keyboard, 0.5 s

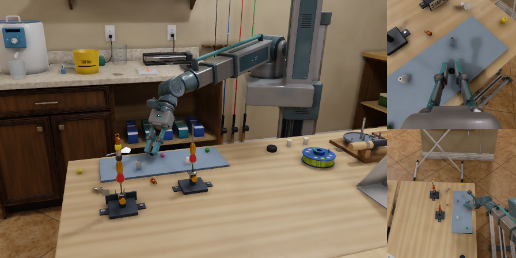R -132 451 1004, -25 72 -65, -93 0 36, 14. Base. Camera 496, 0 35 94, 100 -1 0

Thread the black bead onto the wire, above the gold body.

> d48 r79 s58 q8 x14
